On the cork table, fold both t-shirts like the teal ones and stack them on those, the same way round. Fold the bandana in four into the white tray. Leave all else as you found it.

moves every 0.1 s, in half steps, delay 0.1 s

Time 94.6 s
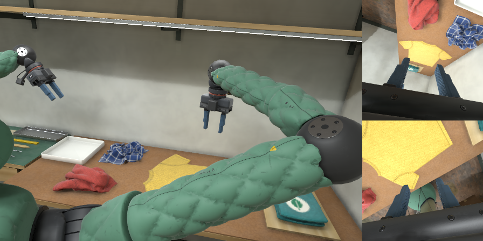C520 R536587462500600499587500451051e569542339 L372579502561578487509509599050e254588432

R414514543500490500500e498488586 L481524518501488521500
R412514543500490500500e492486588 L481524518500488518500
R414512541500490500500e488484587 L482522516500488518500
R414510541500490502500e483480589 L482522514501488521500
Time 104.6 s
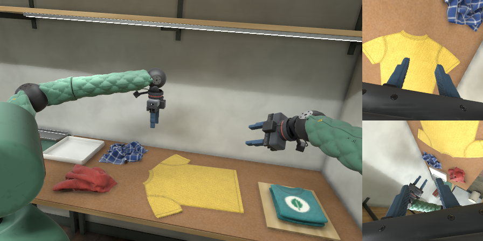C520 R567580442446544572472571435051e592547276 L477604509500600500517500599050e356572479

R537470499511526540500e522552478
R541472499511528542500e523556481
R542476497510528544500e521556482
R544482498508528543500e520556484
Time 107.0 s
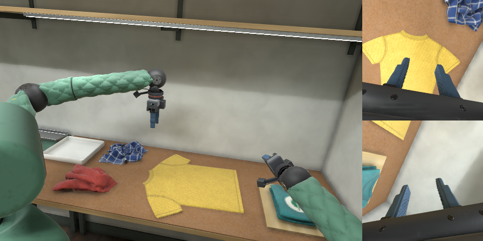C520 R594615455500530595440424524051e611610277 L477604509500600500517500599050e356572479

R488540516474508525500
R490538514474510523500e512520552
R493532513475510521500e510512552 Le512502503
R493528511475510521500e512510552
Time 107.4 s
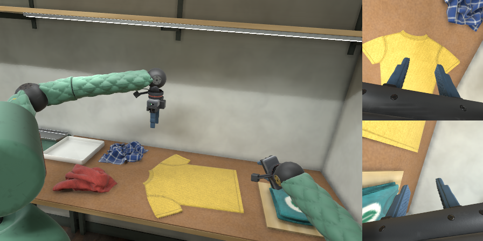C520 R591624459499547588457420542051e614614286 L477604509500600500517500599050e356571479

R491528510471512520500e511508558 Le514508501
R491526510471512518500e509504558
R488524507472512516500e510500556
R486518505474510514500e506494553 Le514504503
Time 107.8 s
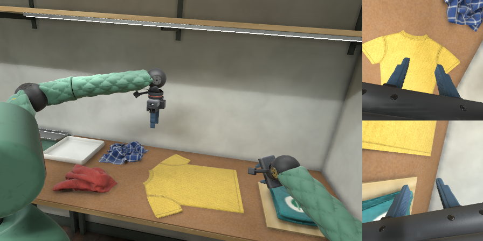C520 R590631461497563578472425560051e615615294 L477604509500600500517500599050e356571479

R487514501474510512500e505494548
R490510500475510511500e505492548 Le514506501
R488508499475510511500e503488548
R489504495475508509500e504486546 Le515514506
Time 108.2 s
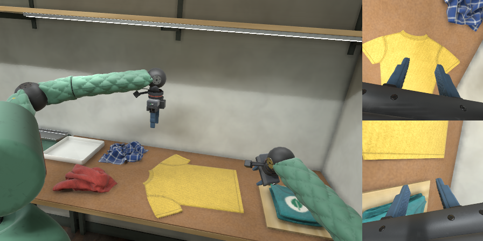C520 R588635462496576565483435574051e616613303 L477604509500600500517500599050e356570479

R487502495476508507500e502484546
R489500493478508505500e501482541
R488496491478508505500e500484543
R488494489478508505500e499478541
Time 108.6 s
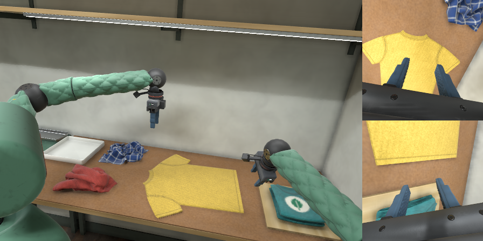C520 R586636461496585552491448585051e617610310 L477604509500600500517500599050e356572479

R490494489479508503500e499478539
R490488489479508501500e499482539
R491488488479508501500e498474536
R491490486481508502500e496474534
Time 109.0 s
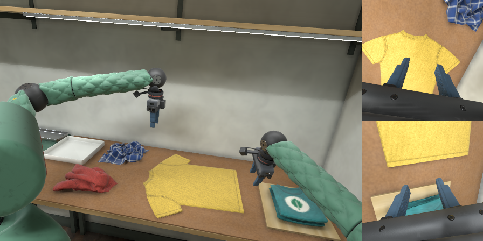C520 R584635459496592539498461592051e617605316 L477604509500600500517500599050e356571479

R491484486481508502500e497476532
R491484486482506500500e497476530
R491484486484506500500e497480532
R491484486484506500500e497482532
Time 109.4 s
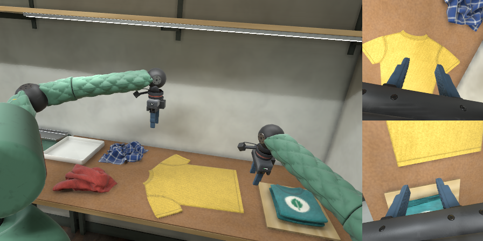C520 R583632456497596526503474597051e616600320 L477604509500600500517500599050e356572479

R493484486484504498500e496478528
R493484486486504499500e494476525
R491482486488504499500e495478523
R492482484488504499500e497484522
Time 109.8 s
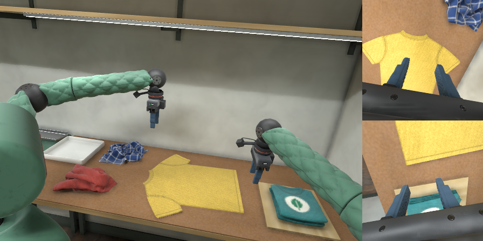C520 R582630453498599515507485599051e615595323 L477604509500600500517500599050e356572479

R493482486488504499500e497486522
R495486486488504499500e495482521
R495486488490504498500e495484519
R494484490492502498500e495486519
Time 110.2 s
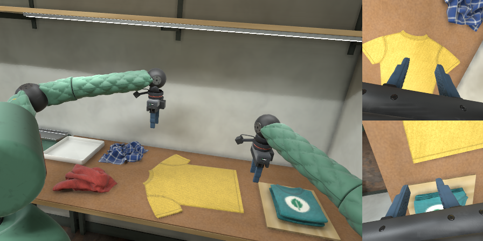C520 R581627450499600507510493599051e614592325 L477604509500600500517500599050e356572479

R496486491492502498500e496486518
R496488491494502499500
R496490493496502499500
R496490493496502499500
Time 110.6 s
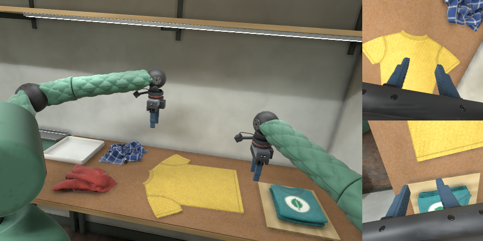C520 R580625449500600502511498599051e614589327 L477604509500600500517500599050e356571479

R497490495
R497492497498500500500
hold
R499496498
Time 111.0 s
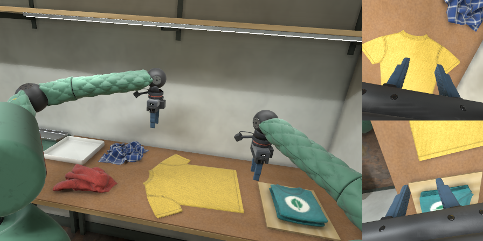C520 R580624448500600500512500599051e614588327 L477604509500600500517500599050e356571479

hold
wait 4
R495496497
R495494497
hold
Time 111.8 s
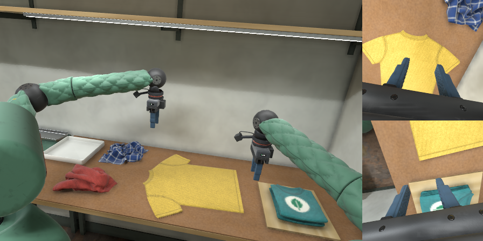C520 R580624448500600500512500599051e614588327 L477604509500600500517500599050e356571479

hold
hold
R494508499 L501516469
R492520500 L504534439
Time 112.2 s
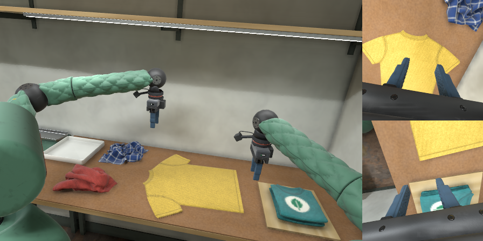C520 R580624448500600500512500599051e614588327 L477605509500600500517500599050e356571479

R490526500e499502512 L505542425500498500500
R490526500 L506540423
R490524498 L507540426e505516505
R492526498 L508542424500498500500e509512504
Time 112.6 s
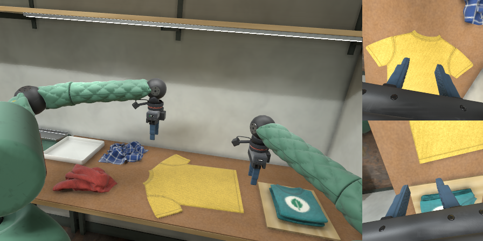C520 R579630448500600500512500599051e614589327 L479614493500600500516500599050e354574480

R492526500 L508542424
R492526500 L507542426498498500500
R492524500 L505540427
R490524500 L505542425e517516506
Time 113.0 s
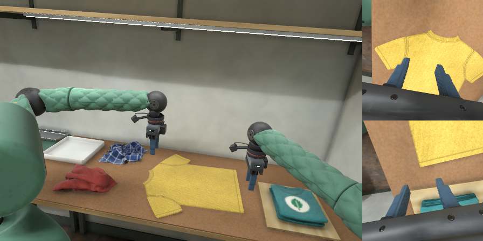C520 R577636448500600500512500599051e614591327 L481623478500600500515500599050e354576480

R490524500 L505540425500498500500
R490526498 L507540428
R492526498 L507540428
R492526500 L507542426
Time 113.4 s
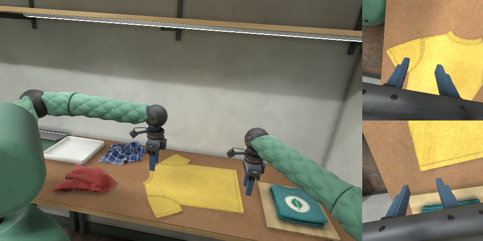C520 R576643448500600500512500599051e614593328 L482633462500600500514500599050e357578481

R491524502e499500514 L507542426499498498500e530516505
R492524500 L505542425
R490524498 L505540425500498500500
R490524498 L504538429
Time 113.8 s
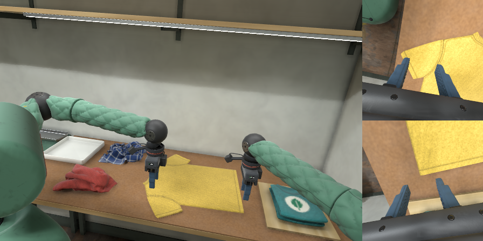C520 R575648449500600500512500599051e614593328 L484642447500600500513500599050e362581482

R494512501 L504522458
R496502499
L497498497
hold
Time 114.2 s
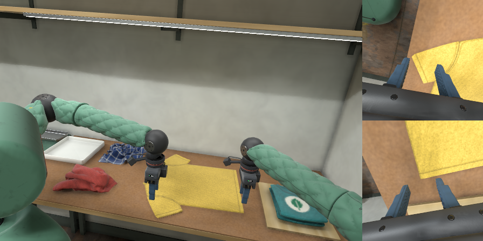C520 R574652449500600500512500599051e615595329 L485647440500600500512500599050e367582482

R498496500
hold
L499496498
R500496500 L497494497
hold
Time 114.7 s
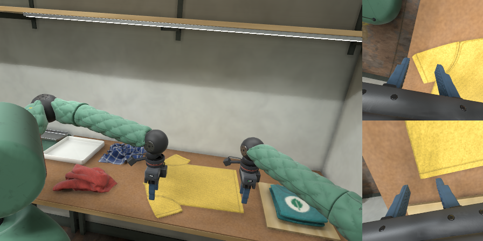C520 R574652449500600500512500599051e615595329 L485646439500600500512500599050e367582482

hold
hold
R496510501500500500494 L507518496500498500495
R495522503 L518536492
R497530505 L523546491e536530506
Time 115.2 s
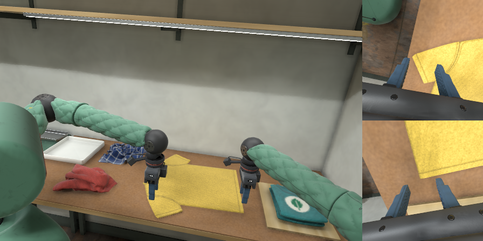C520 R574652449500600500512500599051e615595329 L485648439500600500512500599050e368583483

R496528507500498500500 L523544491e534522504
R494526507 L521544490500498498500
R495526505 L519542490
R495524503 L510534494
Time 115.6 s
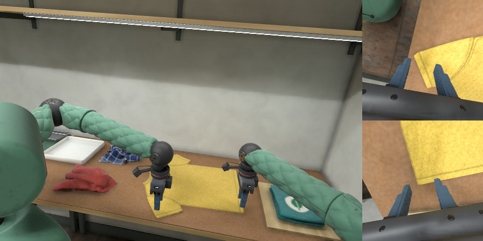C520 R573659451500600500511500599045e615596331 L491658437500600500511500599045e374587483

R498520500 L503524497
R499520498 L499520498
R499518498 L499518498
R498510500e497496514 L498512500
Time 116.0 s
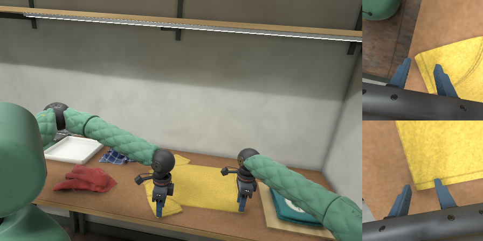C520 R573665451500600500511500599045e615598332 L492664436500600500510500599045e377591484

Re497494514
hold
R497496497
hold
